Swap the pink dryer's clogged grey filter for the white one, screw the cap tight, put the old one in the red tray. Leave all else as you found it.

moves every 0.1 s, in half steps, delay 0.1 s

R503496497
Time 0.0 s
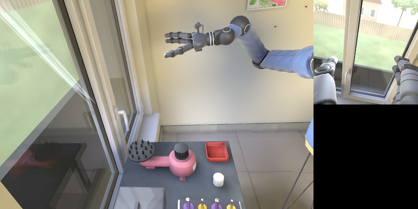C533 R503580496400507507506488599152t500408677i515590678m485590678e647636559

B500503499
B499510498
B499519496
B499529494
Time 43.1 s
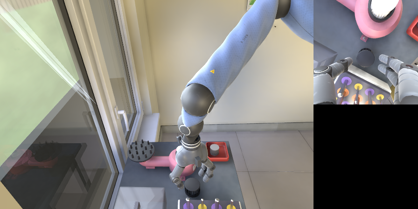C533 R511669375500600500593500537072t500452676i515546678m485547678e590532432

R497540500t500510499i500492499m500492499
R497536500t500504500i500495500m500495500
R498522499e491522505
Rt500504501i500496501m500496501
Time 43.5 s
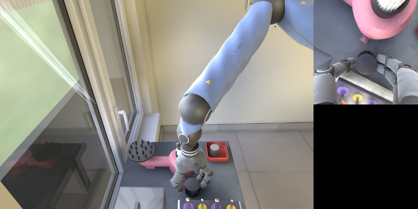C533 R510677375500600500593500537055t500461676i515539678m485539677e586535431

R503500497i500496501m500496501
Rt500504500i500496500m500495500
Ri500498499m500498499
Rt500515496i500489497m500489497
Rt500527492i500480495m500480495
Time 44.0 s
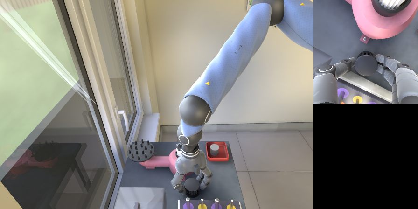C533 R510678375500600500593500537050t500463676i515536678m485537678e586537431

R501494498t500532488i500475493m500475493
R501476498
R500456500500496500500t500532488i500474493m500474493
R499436507500474500500
R499422520500448500500t500531489e531466503
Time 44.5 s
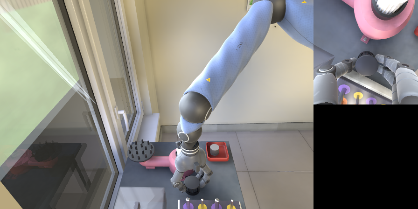C533 R510673375500600500593500538048t500465676i515535678m485536678e588534431

R496422530500430500500e536464504
R494430539500420500500e531464500
R493442543501416498500e527466496
R493450543501414498500
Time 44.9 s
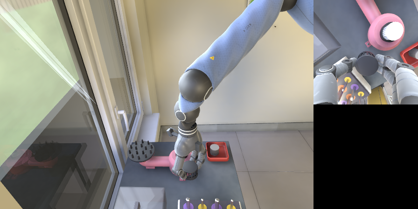C533 R509658382499600500564501576048t500465676i515535678m485536678e596525432

R492456550501414498500e520458485
R489458556500416500500e520458485
R490472559502426501500e515476492
R490488565502434501500
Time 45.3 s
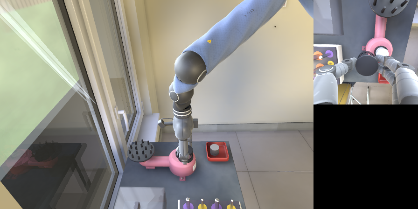C533 R507649393500600499506501600048t500465676i515535678m485536678e601516429

R491502555502450501500
R495510535501468498500
R498516514501484498500
R500520503
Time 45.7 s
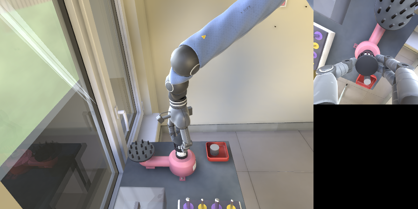C533 R505649405500600499469501595048t500465676i515535678m485536678e602515429

R501524498
R503526497
R503518497
R501506498
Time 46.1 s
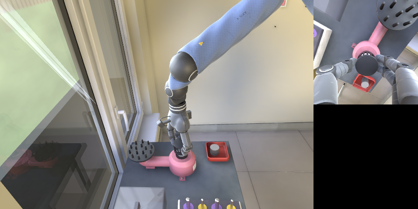C533 R505655405500600500466501594048t500465676i515535678m485536678e600517429

hold
hold
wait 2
R503498497
R504498498
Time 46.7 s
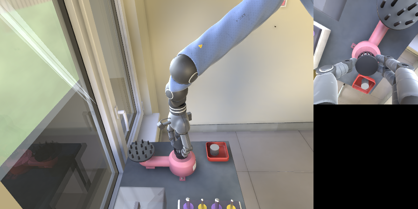C533 R504656405500600500466500594048t500465676i515535678m485536678e600517429

R504500498
R503502497
R501506498
R501508498
